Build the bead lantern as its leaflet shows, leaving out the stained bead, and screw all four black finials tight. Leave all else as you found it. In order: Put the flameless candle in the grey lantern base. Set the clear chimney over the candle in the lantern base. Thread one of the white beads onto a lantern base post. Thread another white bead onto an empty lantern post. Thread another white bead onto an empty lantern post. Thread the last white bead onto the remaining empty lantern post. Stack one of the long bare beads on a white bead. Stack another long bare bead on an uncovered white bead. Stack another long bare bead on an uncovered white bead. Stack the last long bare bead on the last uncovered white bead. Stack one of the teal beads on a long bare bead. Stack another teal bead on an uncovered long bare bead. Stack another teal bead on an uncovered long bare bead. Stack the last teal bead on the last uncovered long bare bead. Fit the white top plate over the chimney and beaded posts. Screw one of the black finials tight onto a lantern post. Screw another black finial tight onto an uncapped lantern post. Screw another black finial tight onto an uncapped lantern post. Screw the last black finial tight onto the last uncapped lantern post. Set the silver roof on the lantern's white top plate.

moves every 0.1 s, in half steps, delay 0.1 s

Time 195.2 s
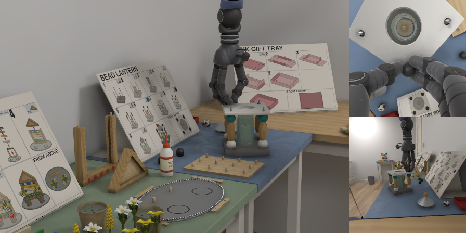C513 R540592719500600500415500448011t500481676i515511676m485517678e642472740

R500496498
hold
hold
R500498498500532500500e490482490
R500500496500564500500i500490496m500475489e490480490
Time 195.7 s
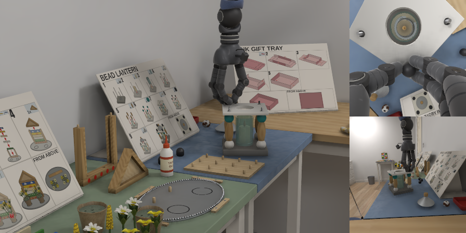C513 R540592719500600500412500452011t500481676i515511676m485518678e642472740

R500500496500578498500
R500500498500574498500t500519491i500495498
R502498498500548500500t500520491i500496499m500476490
R502496498t500522490m500476490
R502494500500504500500i500497499m500474489
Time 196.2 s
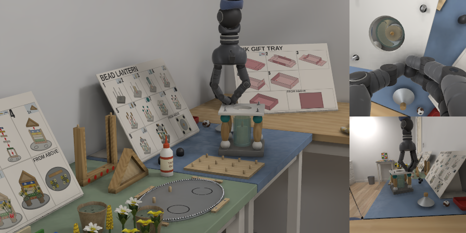C513 R540593719500600500400500505003t500485674i515506675m485516677e642471739

hold
Rm500475490
hold
Rt500517492i500498499m500481492
Rt500506498i500499500m500493498
Rt500499500i500501500m500499500
Rt500498500i500502500m500500499
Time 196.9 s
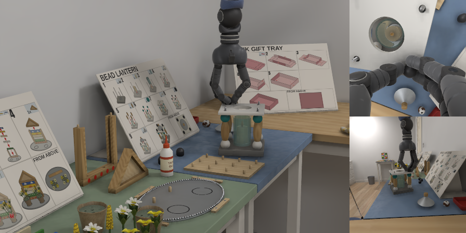C513 R540592719500600500400500506007t500483676i515506675m485519679e642472739

Rt500498499i500504500m500501499
Rt500498499i500506500m500502499
Rt500492500i500519502m500505500
Rt500490501i500523503m500505500
Rt500493501i500523503m500505500
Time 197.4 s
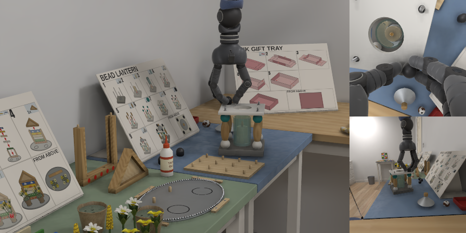C513 R540592719500600500400500506021t500476675i515516676m485524678e642471739

Rt500499501i500511502m500501500
R502492496i500500501m500499500
R502472496i500495500e498478490
R500452496500498500500e496442474
R492442490500486500500e486436468
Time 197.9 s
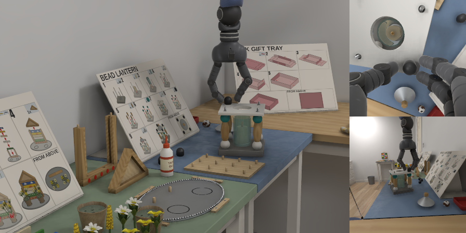C513 R540589719500600500400500506031t500473677i515527678m485526678e642469738

R480450484500472500500
R464476477500452500500
R452504471500436500500
R446522467500430500500e430494479
R444528467500428502500e430502479
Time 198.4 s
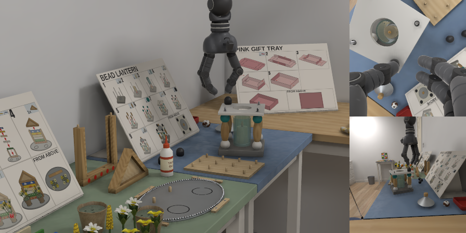C513 R531583713501600500406501467030t500473677i515526678m485526678e633455730

R447534465500428502500
R447538465500428502500
R445540465498428502500
R445546465498428502500
R446550467500428502500
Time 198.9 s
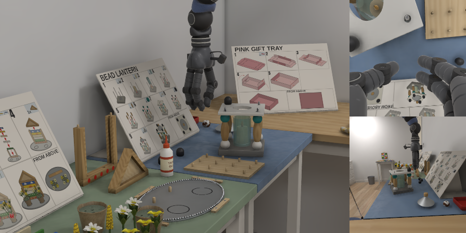C513 R516594705501600500446501416030t500473677i515526678m485526678e613453721

R446554467500428502500
R446558467498428504500
R450564467498432504500
R462558475500448504500
R476546484500466502500
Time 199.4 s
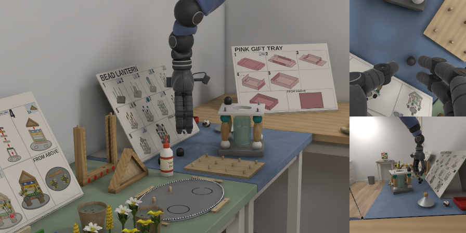C513 R501611696501600500507500400030t500473677i515526678m485526678e591455709

R490524492500484502500
R498504496
hold
R504496498500500502500
hold
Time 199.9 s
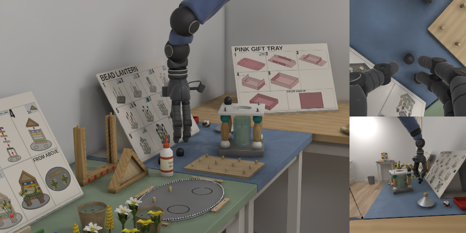C513 R499615695500600500518500402030t500473677i515526678m485526678e585458706

R502500500
R502514500
R504530500
R504540498
R502538498
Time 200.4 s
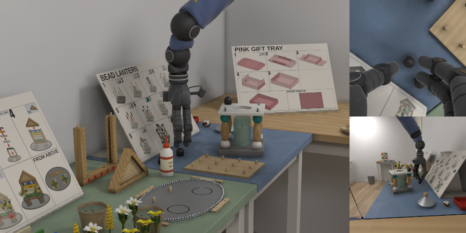C513 R499622695501600500518500402030t500473677i515526678m485526678e582461707

R502532498
R502522498
R502512498
hold
hold
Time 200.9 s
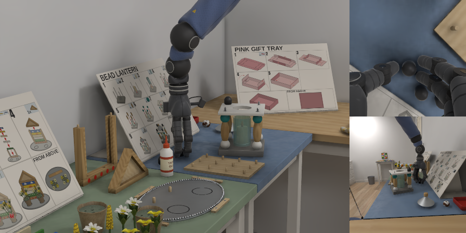C513 R499628695500600500518500402030t500473677i515526678m485526678e580465707

Rt500504500i500496500m500496500
Rt500505500i500495500m500495500
Rt500505500m500495500
Rt500505500i500495500m500495500
Rt500505500i500495500m500495500
Rt500505500i500495500m500495500
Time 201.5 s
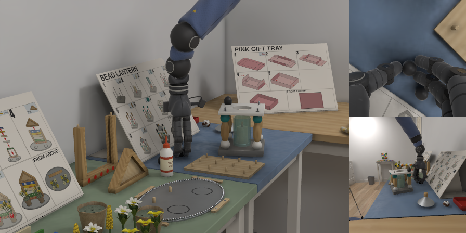C513 R499628695500600500518500402018t500479677i515520678m485520678e580465707

Rt500501500i500499500m500499500
Rt500506497i500496498m500496498
Rt500511495i500492497m500492497
Rt500515494i500489496m500489496
R502492498m500489496
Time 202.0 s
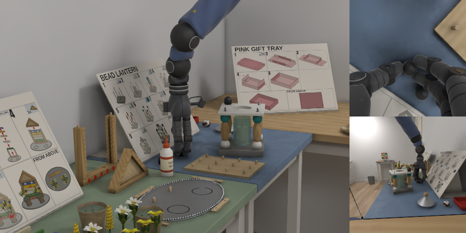C513 R499628695500600500518500402014t500482676i515519678m485518678e580465707

R504470500500498500500i500489496
R506444500500496500500m500488496
R514416502500484500500
R524402504500468500500e548452509
R536398507500450500500e562456519
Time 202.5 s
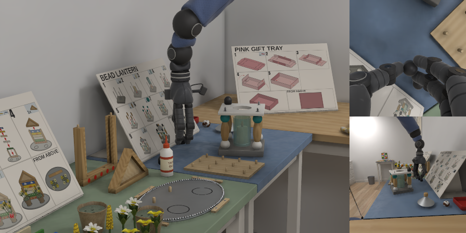C513 R501615696500600500526500403013t500483676i515518678m485518678e585458707

R550410513500434500500
R556426515500426498500
R556436513500424498500e554460505
R556448513500422498500e556480519
R558458515500422498500e552478513
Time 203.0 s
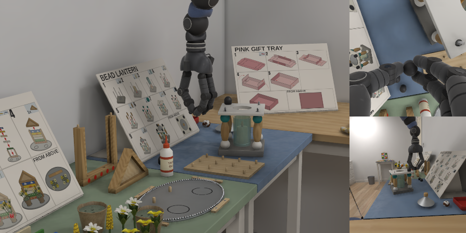C513 R514595699499600500577501437013t500483676i515518678m485518678e604444711

R556464515500424498500
R556466513502422498500
R556470513502424500500e544476501
R556474513500424500500e554498521
R558478515500424498500e550496517
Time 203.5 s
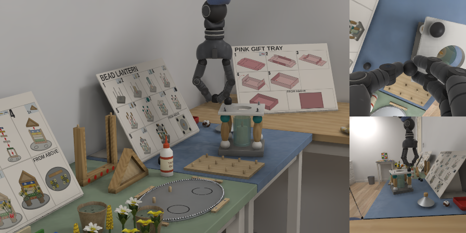C513 R528586704499600500600501502013t500483676i515518678m485518678e619436712

R558482515500422498500e540482499
R556482511500422498500e538474491
R556484513500424500500e550498513
R556484513500424500500e552504519
R558488515500422500500e544494505
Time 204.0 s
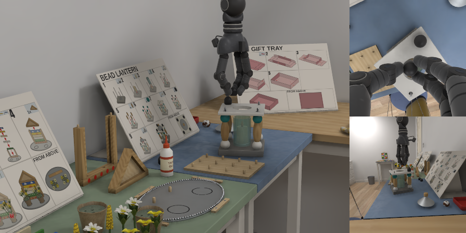C513 R543582708499600500574501567013t500483676i515518678m485518678e634432714

R556490515502422498500
R556490513502424498500e542496505
R554492511500424500500e552512521
R556496515500426500500e546504511
R548498513500438498500
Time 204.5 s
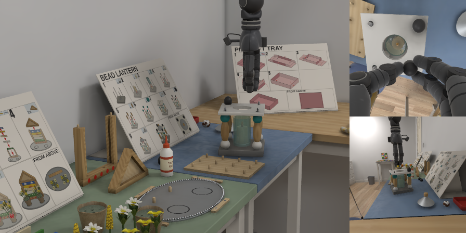C513 R557581712499600500513500599013t500483676i515518678m485518678e648430715

R534498508500454498500
R520498502500474500500
R508498498500490500500
hold
hold
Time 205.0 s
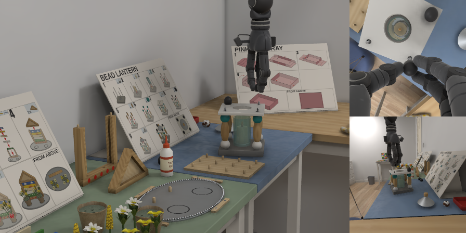C513 R564581714500600500484500599013t500483676i515518678m485518678e653428714

R502510500
R502524498
R502530498
R502526498
R504520498
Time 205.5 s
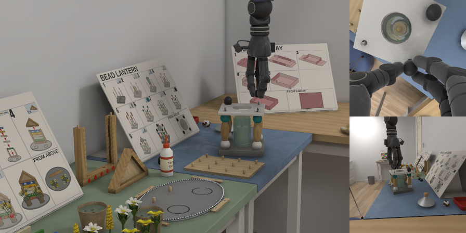C513 R563587714500600500484501599013t500483676i515518678m485518678e651430716

R504516498
R502514498
R500512498502506500500
R500508498502542500500
R498502498500580500500
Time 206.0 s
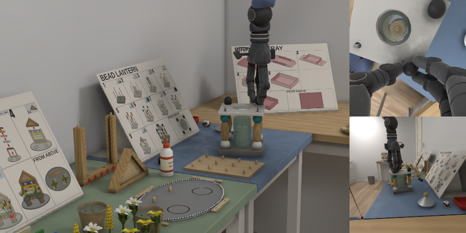C513 R564592714501600500489500599013t500482676i515518678m485518678e649433718

R498498500500598502500
R498498500500602500500
R498498500500604500500e508532524
R498498502500602500500
R498498502502602500500
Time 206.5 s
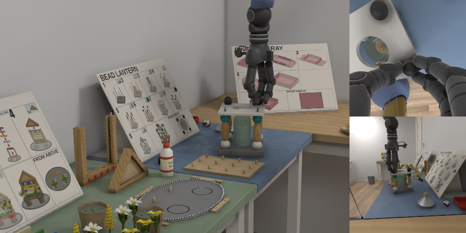C513 R563592715500600500571500571013t500482676i515517677m485517678e652441724

R500498502502604500500
R500498502500604500500
R500498502500602500500
R502498504500602500500
R502498502502604500500e512532520
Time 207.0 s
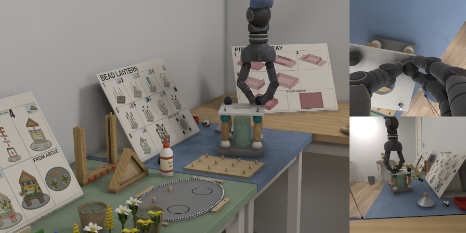C513 R563592715500600500599500485013t500482676i515517677m485517678e656449730

R504498502502604500500
R504498502502602500500
R504498502500600500500
R504498502500598500500e508526514
R504498500500598500500
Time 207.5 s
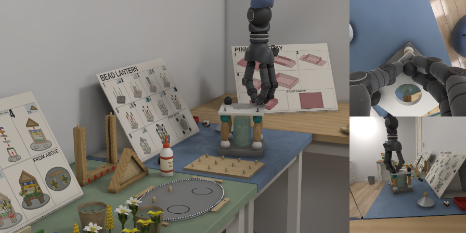C513 R563592716500600499539500408013t500482676i515518677m485518678e661458735

R506498498502598500500
R506498498502598500500
R506498498500598498500
R504498496500598498500
R504498496500598500500
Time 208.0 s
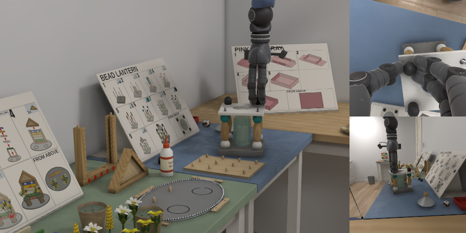C513 R564592716500600500460500409013t500482676i515518677m485518678e663463738

R504496496502598500500
R504496496500598500500e500524508
R502498494500598500500
R502496494500596500500
R502496494500596498500
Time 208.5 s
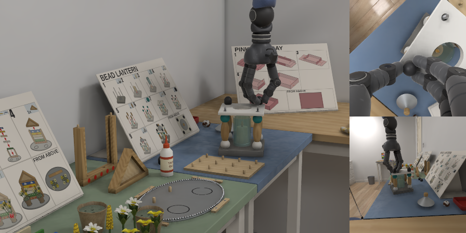C513 R565592715499600500403499475013t500482676i515518677m485517678e665470741

R500498494500598498500
R500498494500598500500
R500496494500598500500e500522508
R500496496500580500500
R500496496500542500500
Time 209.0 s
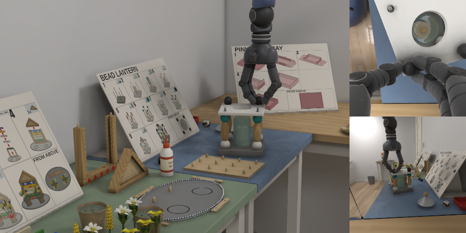C513 R564592715500600500419500559013t500482676i515517677m485517678e665476743

R500496496500512500500
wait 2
Rt500507497i500495498m500494497
Rt500501500i500499500m500499500
Rt500499500i500501500m500501500
Rt500498500i500503500m500503500
Rt500497500i500504500m500504500
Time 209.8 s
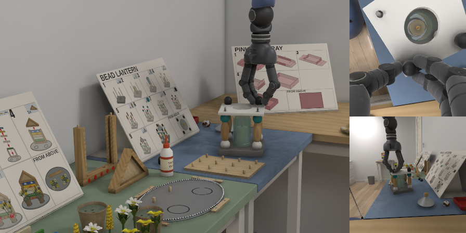C513 R564592714500600500426500568017t500480677i515519678m485519678e665477743

Rt500493500i500508500m500507500
Rt500487500i500512501m500513500
Rt500490500m500511500
Ri500506500m500506500
hold
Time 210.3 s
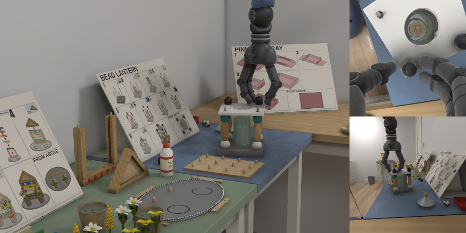C513 R564592714500600500426500567040t500468677i515530678m485531678e665477743

R502494498500482500500
R502488500500446500500
R502484500500416500500
R502488500500404500500
R502494500500404500500e498478492
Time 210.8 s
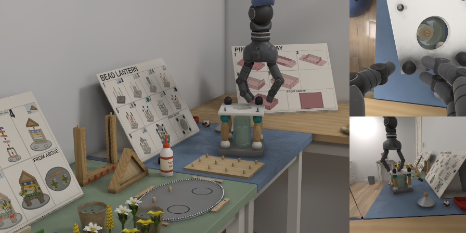C513 R564590715500600500402500521042t500467677i515531678m485532678e665473742

R502496500500404502500
R504496500500404500500
R502496500500404500500
R502498500500406500500e496476490
R500496500500404502500
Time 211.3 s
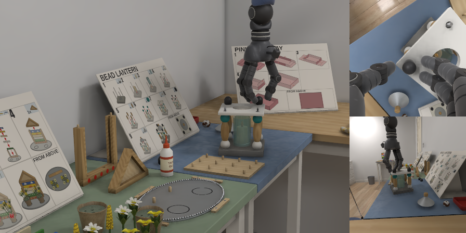C513 R564590715500600500417500445042t500467677i515531678m485532678e664468740

R502496500500404502500
R502496500500404500500
R500498500500402500500
R498496500500400500500e490476490
R500496500500400502500
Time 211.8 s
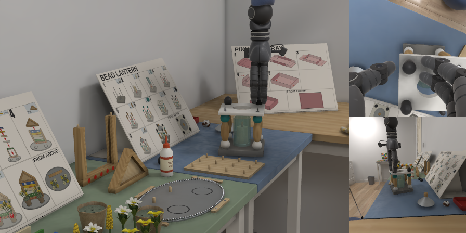C513 R564590716500600500491500400042t500467677i515531678m485532678e663462737

R500496498500400502500
R500496498500400500500e490476488
R500496498500400500500
R500498496500400500500
R498496496500400502500
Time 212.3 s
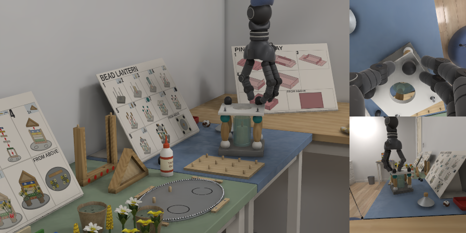C513 R564590716501600500574500433042t500467677i515531678m485532678e660454733

R500496496500400502500e488474484
R502496496498400502500
R502496496500400500500
R502498496500400500500
R500496496500400500500
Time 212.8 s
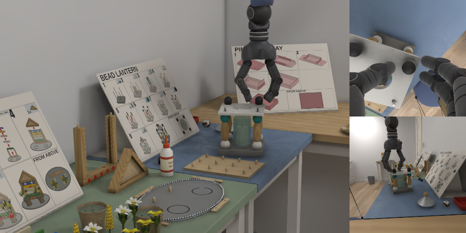C513 R563590715500600500598499519042t500467677i515531678m485532678e656446728

R502496496498400502500e488476482
R504496496498400502500
R504496494500400502500
R504496496500400502500
R504498496500400500500
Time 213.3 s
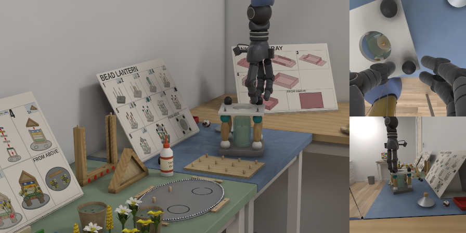C513 R563590715500600500544500590042t500467677i515531678m485532678e653439723

R504502496500400500500
R504504496500410500500
R504502498500444500500
hold
hold
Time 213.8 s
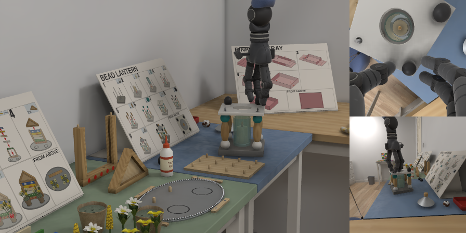C513 R563591714501600500474500597042t500467677i515531678m485532678e649433718

hold
Rt500506500i500495500m500495500
hold
Rt500506500m500495500
Rt500506500i500495500m500495500
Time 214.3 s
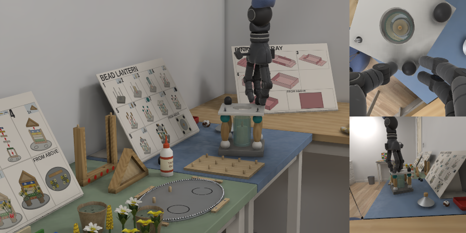C513 R564591714500600500475500597033t500472677i515528678m485528678e649433718

Rt500506500i500495500m500495500
Rt500506500m500495500
Rt500506500i500495500m500495500
Rt500503500i500495500m500495500
Rt500500499m500495500
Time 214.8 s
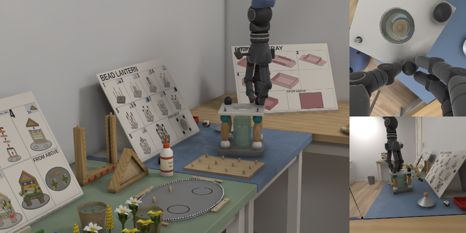C513 R564591714501600500475500597018t500480677i515521678m485521678e649433718

Ri500495500m500495500
Ri500495500m500500499
Ri500499500m500501500
Rt500507498i500497498m500495498
Rt500511496i500495497m500491497
R502496498500508502500t500507498i500496498m500493498
R500496498500544502500t500507497i500495498m500493498
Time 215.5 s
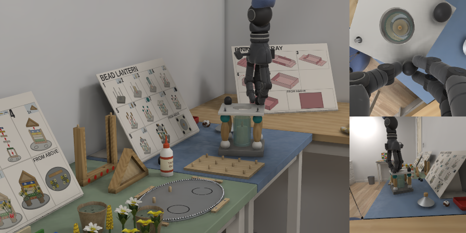C513 R564591714500600500475500597015t500480676i515517677m485518678e649433718

R500496500500580500500t500509497i500494498m500492498e508526520
R498496500500598500500t500510496i500493498m500491497
R498496500500600500500t500512495i500492497m500490496
R498496500500602500500t500514495i500491497m500489496
R500496500500602500500
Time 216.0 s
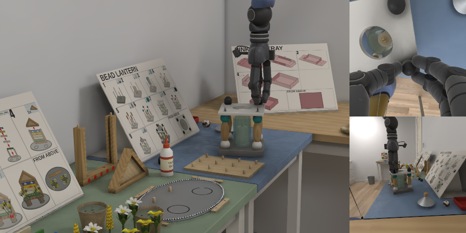C513 R563591715500600500557500582014t500480676i515516677m485517678e653441724

R500496500502600500500e508530522
R500496502502600500500i500492497
R500496502502600500500
R502496502500600500500
R502496500500600500500
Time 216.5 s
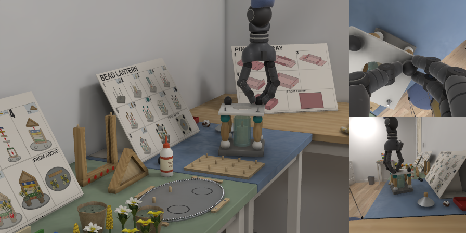C513 R563591715500600500599500513014t500481676i515516677m485517678e656447728

R502498500500600498500e504530518
R504496500500600498500
R504496500502602500500
R504498500502600500500
R504496500500602500500
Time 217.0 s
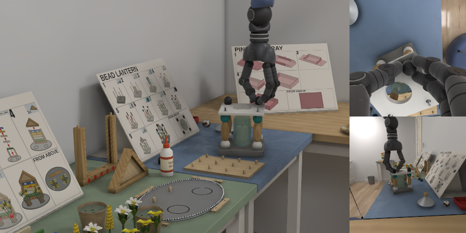C513 R563591716500600500570500428014t500481676i515516677m485518678e660454733

R504498498500600498500e504528516
R504498498500600498500
R504496496500600498500
R504496496500600500500
R504498496502598500500
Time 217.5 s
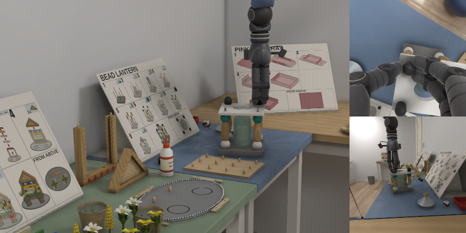C513 R564591716500600499476499403014t500481676i515516677m485518678e663463738

R504498496502596500500e502526512
R502498496500598500500
R502498496500596500500
R502498496500596498500
R502498494500596498500
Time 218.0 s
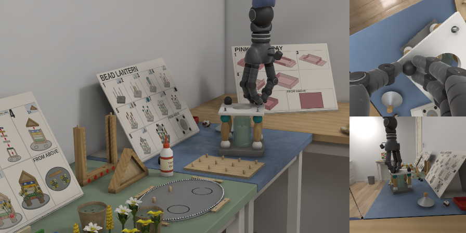C513 R564591715500600500414500450014t500481676i515516677m485518678e664468740

R500498494500596500500e502524508
R500498494500596500500
R500496496500598500500
R498498496500596500500
R498498496500592500500
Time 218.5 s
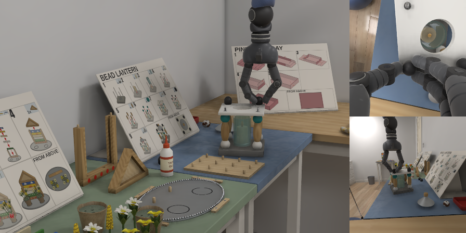C513 R564591715500600500407500536014t500481676i515516677m485517678e665475742

R500496496500564500500
R500498498500528500500
Rt500512496i500493498
Rt500512495
Rt500511496m500490496
Rt500505498i500497499m500496498
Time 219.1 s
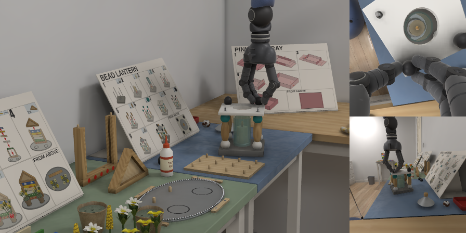C513 R564592715500600500426500568015t500479676i515516677m485518678e665478744

Rt500499500i500501500m500501500
Rt500498500i500502500m500502500
Rt500497500i500503500m500503500
Rt500497500i500504500m500504500
Rt500490500i500512500m500511500
R502496496t500490500i500512500m500511500
hold
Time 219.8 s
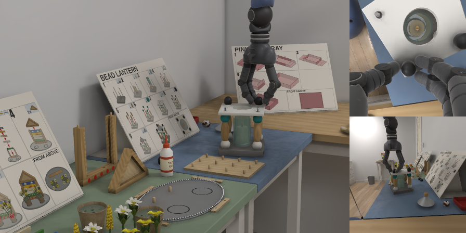C513 R564592715500600500426500567030t500472677i515524678m485525678e665478744

hold
R502496498500496500500
R502494500500468500500i500501500
R504490500500432500500e500474492
R504488500500410500500e500468490
